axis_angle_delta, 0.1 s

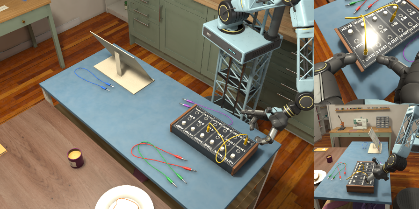R 409 585 124, 66 -28 -69, -40 -92 -1, 45, tips 0 -35 158, 30 125 157, 0 33 160, -30 125 157. Base. Camera 1333 1197 1325, -38 -60 -70, -84 54 0

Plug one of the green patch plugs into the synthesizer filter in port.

position: -0.9 0.4 1.9; rotation: -0.05 0.00 1.00 0.5; gripper: 4.4; thumb: 0.0 0.1 0.0; index: 0.0 0.0 0.0; middle: 0.0 0.0 0.0; ring: 0.0 0.0 0.0
base: 0.0 0.0 0.0
